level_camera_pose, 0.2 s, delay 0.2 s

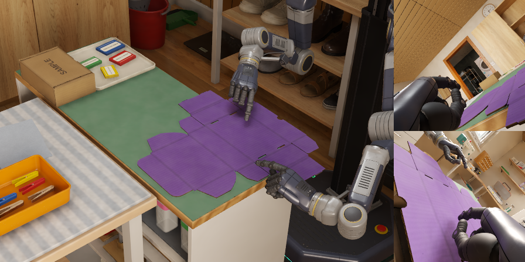R 153 1105 1596, -21 92 -33, -9 -35 -93, 0, tips 33 78 95, 29 110 121, 5 40 64, -10 38 59, -22 37 54. L 195 1088 1238, -67 57 47, 47 82 -33, 0, tips 33 -78 94, 28 -110 122, 6 -40 64, -10 -37 59, -22 -37 54. Base. Camera 1954, 1 59 80, 100 -1 0
R538776649479592467491465407000t500500500i500500500m500500500r500500500l500500500 L549772560433557547547582467000t500500500i500500500m500500500r500500500l500500500 B500500500

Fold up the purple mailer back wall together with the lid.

R538776649479592467491465407017t523523482i498530479m499596551r494577555l486550545 Ll500501500
